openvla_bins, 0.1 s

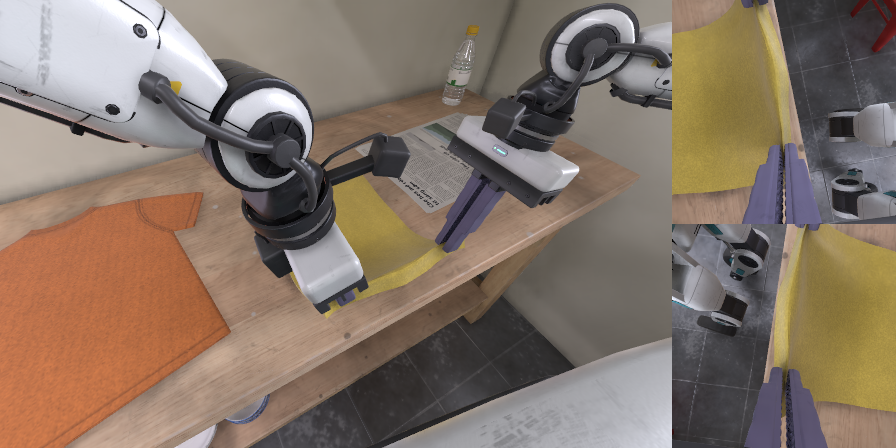R 171 25 427, -23 74 64, -47 -66 59, 5. L 8 88 370, 23 56 79, 43 67 -60, 4. Base. Head -18 48. Camera 594, 0 -67 -74

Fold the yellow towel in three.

126 125 132 124 129 127 14 126 125 132 124 129 127 3 128 128 128 128 128
